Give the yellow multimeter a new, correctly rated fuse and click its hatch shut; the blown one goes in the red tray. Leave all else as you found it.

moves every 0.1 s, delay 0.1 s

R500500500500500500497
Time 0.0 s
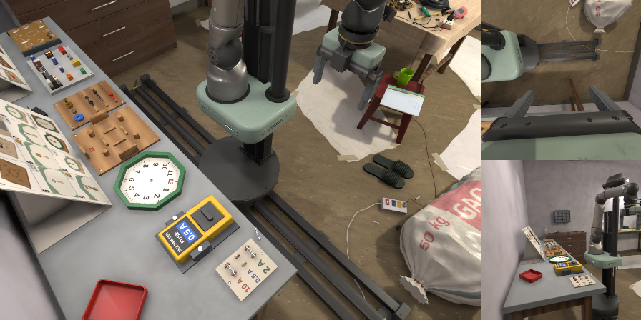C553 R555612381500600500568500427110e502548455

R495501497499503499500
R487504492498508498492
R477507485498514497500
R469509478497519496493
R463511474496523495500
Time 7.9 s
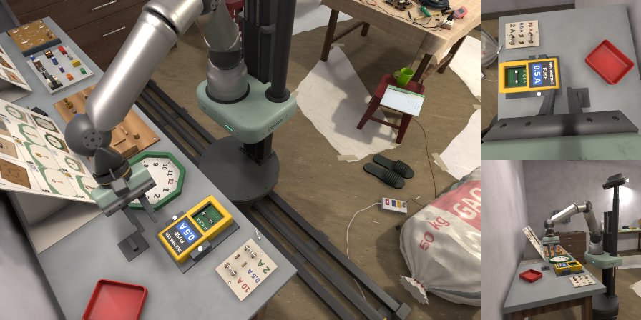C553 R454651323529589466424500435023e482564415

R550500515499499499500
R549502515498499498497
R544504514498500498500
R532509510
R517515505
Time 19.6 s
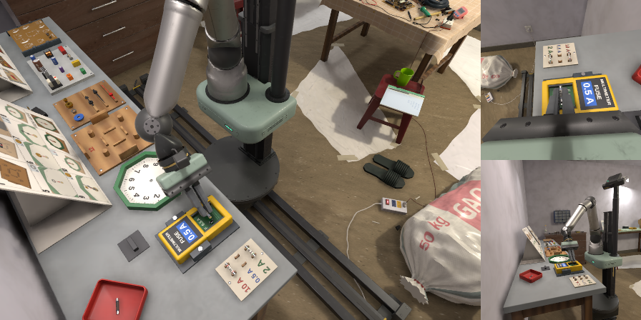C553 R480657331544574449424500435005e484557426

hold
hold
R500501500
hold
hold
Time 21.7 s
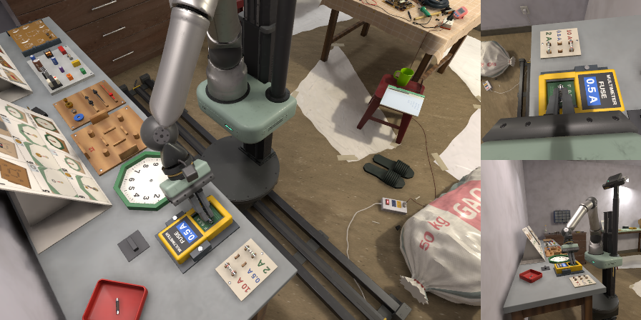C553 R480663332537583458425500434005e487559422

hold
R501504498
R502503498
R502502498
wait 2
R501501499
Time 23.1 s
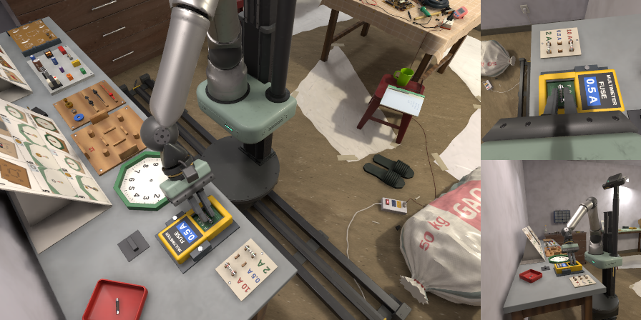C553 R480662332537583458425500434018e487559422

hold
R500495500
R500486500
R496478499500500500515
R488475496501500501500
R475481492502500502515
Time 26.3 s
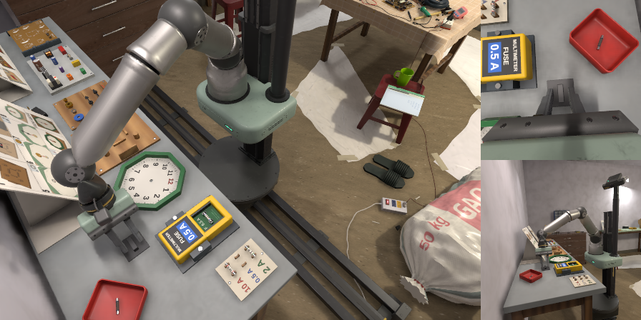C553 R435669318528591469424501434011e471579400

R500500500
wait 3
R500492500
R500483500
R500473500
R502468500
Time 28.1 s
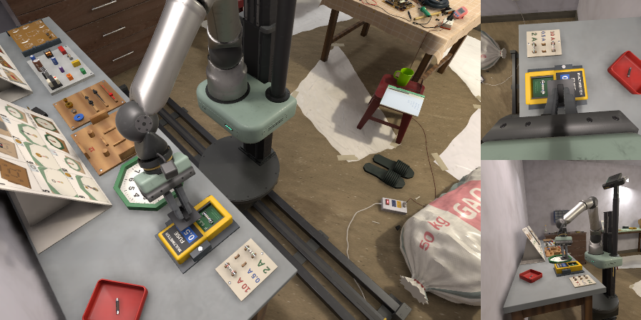C553 R470651328527588461424495435011e489558424

R519511506
R508514502
R502510500
hold
hold
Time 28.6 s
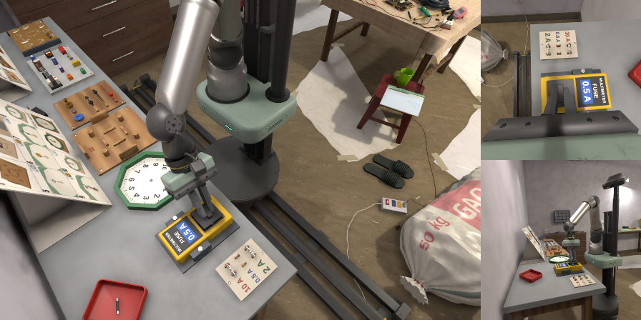C553 R480656331527588460425494434011e491557426

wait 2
R499503500499500500500
R499506500
R500506501
R501504501
R500502502
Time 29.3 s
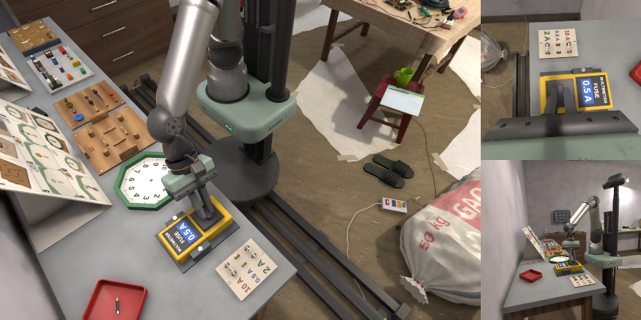C553 R480658331527587459425493434011e491557426

R500501503
R500501502502501500500
R500503501506500500500
R500504501507500499500
R499505501507500499500
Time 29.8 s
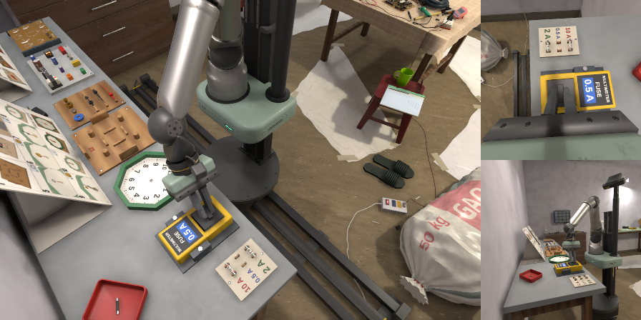C553 R480659332527589463425496434011e492558424

R499506500
R500507500
R500509500
R500511500
R500512500
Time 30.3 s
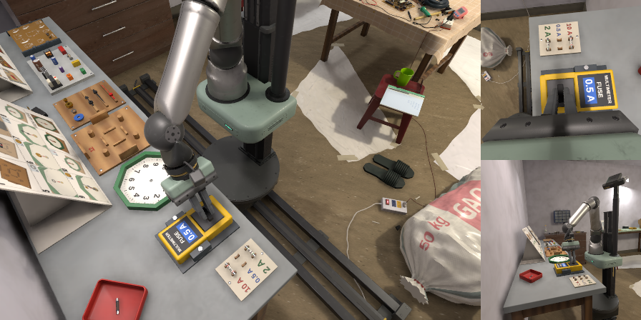C553 R480660332528590467425500434011e492559422

R499513500
hold
hold
R499506501
R499500501
R499499501
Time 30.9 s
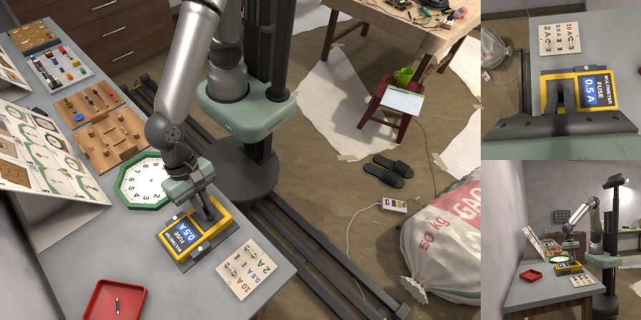C553 R480660332528590467425500434011e492559422

hold
hold
R499498501501500501515
hold
hold
hold
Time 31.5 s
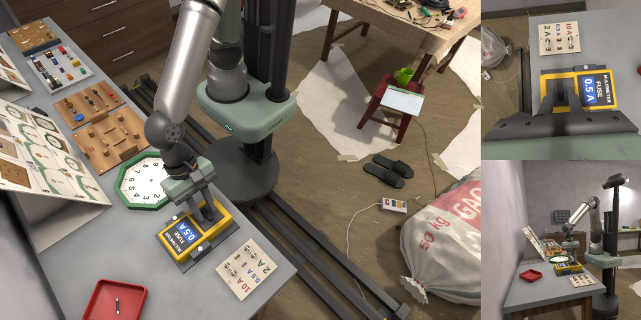C553 R479659332528590468425500434026e492559423

R500495500500500500521
R500485501
R501475504500500500526
R501466508e503490520
R501461511500500500526
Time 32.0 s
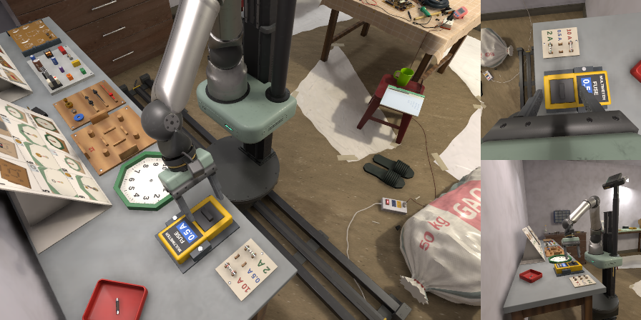C553 R480649334528590468425500434073e493556429

R502461513
R501466513501500500511
R501475510
R501485505500500500500
R500494502
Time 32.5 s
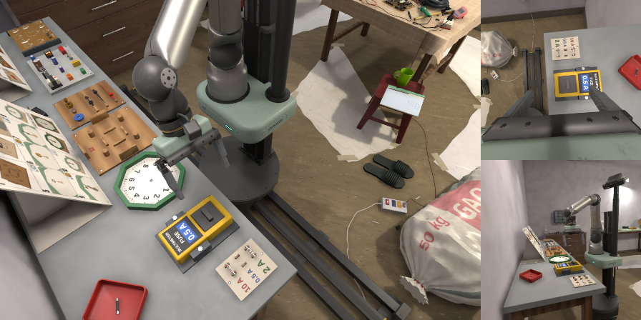C553 R480633339528591468425500434110e492551439

hold
hold
hold
hold
hold
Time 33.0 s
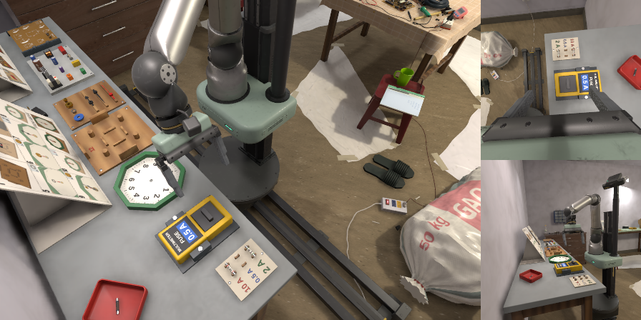C553 R480632339528591468425500434110e491551440

hold
hold
hold
hold
hold
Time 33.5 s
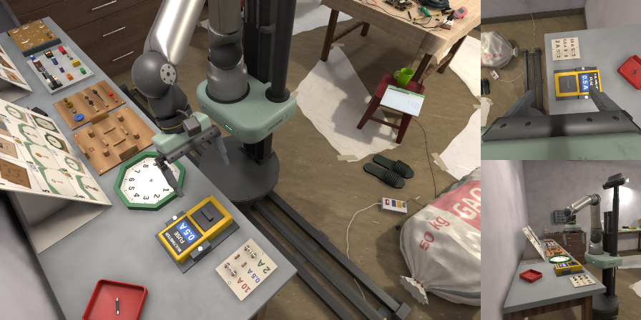C553 R480632339528591468425500434110e491551440

done
